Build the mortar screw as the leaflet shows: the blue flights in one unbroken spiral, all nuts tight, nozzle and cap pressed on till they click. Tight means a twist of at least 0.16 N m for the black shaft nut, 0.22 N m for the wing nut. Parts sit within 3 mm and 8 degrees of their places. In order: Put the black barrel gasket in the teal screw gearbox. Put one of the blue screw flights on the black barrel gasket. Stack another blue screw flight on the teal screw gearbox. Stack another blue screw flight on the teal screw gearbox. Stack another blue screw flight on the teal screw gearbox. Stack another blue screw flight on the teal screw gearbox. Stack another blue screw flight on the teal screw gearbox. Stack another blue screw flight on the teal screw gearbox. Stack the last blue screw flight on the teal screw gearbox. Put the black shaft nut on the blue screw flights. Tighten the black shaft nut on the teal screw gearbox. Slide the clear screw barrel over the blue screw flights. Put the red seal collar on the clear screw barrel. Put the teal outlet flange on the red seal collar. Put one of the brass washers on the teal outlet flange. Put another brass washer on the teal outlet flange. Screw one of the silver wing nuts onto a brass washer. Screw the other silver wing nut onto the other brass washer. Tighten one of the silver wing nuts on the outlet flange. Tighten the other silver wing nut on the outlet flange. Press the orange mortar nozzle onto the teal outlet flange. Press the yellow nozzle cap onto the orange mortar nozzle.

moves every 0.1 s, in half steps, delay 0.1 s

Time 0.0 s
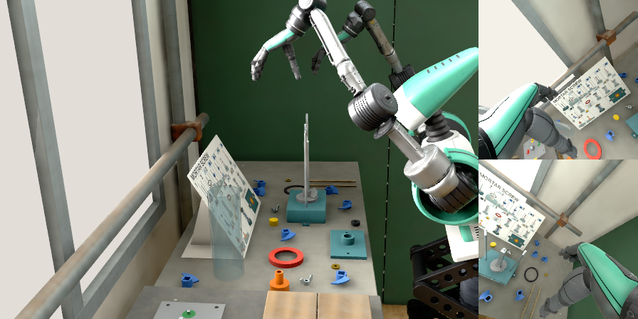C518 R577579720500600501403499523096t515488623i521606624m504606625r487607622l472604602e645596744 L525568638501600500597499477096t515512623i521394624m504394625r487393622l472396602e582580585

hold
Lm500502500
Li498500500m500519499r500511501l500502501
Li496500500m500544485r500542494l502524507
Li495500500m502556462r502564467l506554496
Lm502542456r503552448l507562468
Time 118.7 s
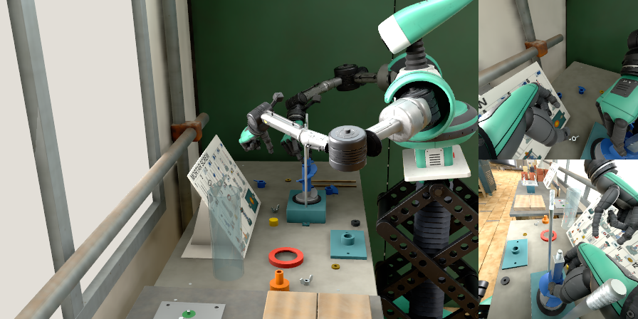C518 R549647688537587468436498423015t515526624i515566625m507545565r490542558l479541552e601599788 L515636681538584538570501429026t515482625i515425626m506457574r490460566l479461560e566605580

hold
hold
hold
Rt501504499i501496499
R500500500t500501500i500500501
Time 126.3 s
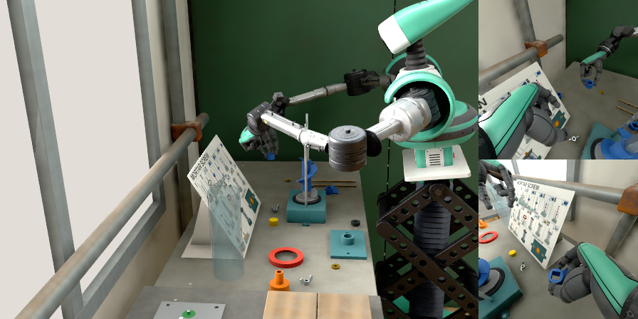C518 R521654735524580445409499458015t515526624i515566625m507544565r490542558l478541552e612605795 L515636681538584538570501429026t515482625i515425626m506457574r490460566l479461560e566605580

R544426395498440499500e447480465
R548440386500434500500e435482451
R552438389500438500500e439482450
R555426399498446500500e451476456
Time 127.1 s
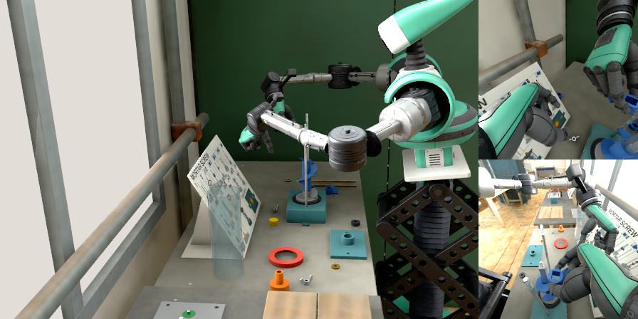C518 R544622695556580478464500407015t515526624i515566625m507544565r490542558l478541552e591594778 L515636681538584538570501429026t515482625i515425626m506457574r490460566l479461560e566605580

R533474455500478498500
R522496470498486499500
R511506487
R503504497500498500500
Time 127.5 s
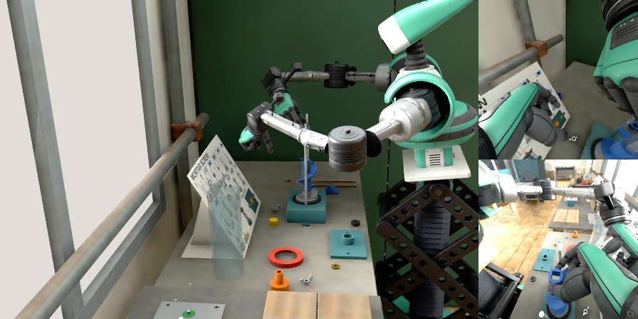C518 R549619688559580484475500403015t515526624i515566625m507544565r490542558l478541552e588594774 L515636681538584538570501429026t515482625i515425626m506457574r490460566l479461560e566605580

hold
hold
Rt502507498r500501500
R502502500
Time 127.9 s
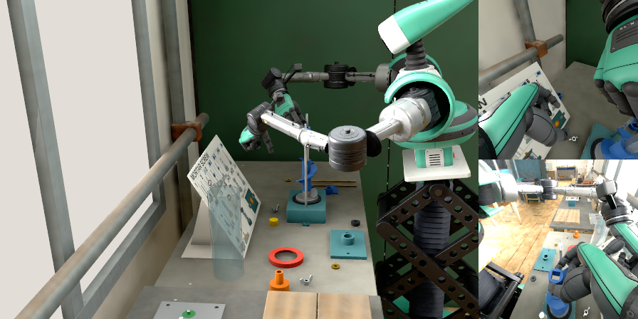C518 R549620688559580485475500403015t515526624i515566625m507544565r490542558l478541552e588594774 L515636681538584538570501429026t515482625i515425626m506457574r490460566l479461560e566605580

R502504500
R502506500
R502508500
R502508500e503498503
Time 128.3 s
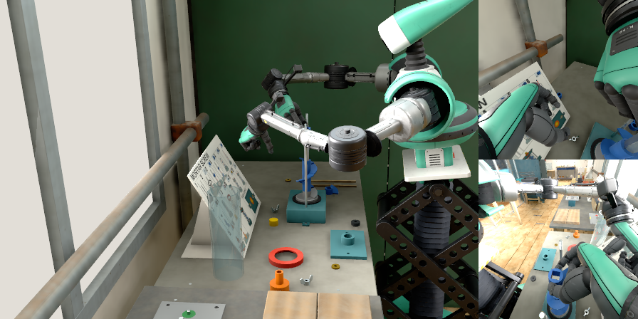C518 R549621688559580485475500403015t515526624i515566625m507544565r490542558l478541552e588595774 L515636681538584538570501429026t515482625i515425626m506457574r490460566l479461560e566605580

R502508500500502500500e503496503
R502508500
R502510500
R500510500
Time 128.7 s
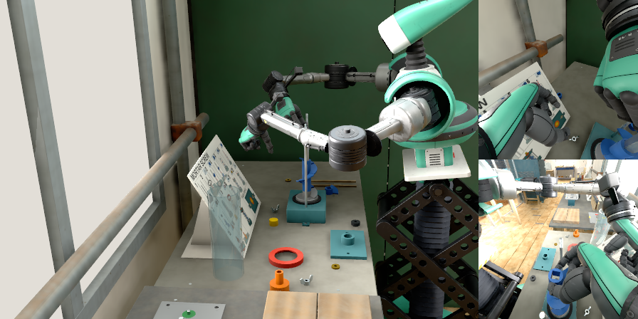C518 R550623688558580484474500403015t515526624i515566625m507544565r490542558l478541552e588595774 L515636681538584538570501429026t515482625i515425626m506457574r490460566l479461560e566605580

R498510500
R500512500
R500512500
R500510500
